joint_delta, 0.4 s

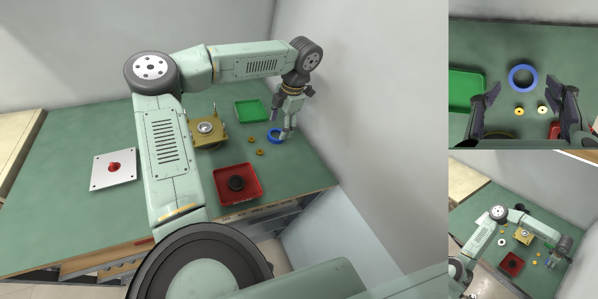R joints -10 107 91 98 74 87 1, 625 -331 63, 0 0 -100, -100 -4 0, 83. Torso joints 596. Base. Head -15 52. Camera 229 -20 519, 60 -16 -79, -26 -96 0

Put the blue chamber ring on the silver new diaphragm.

R502475531513530470487476 B500500500
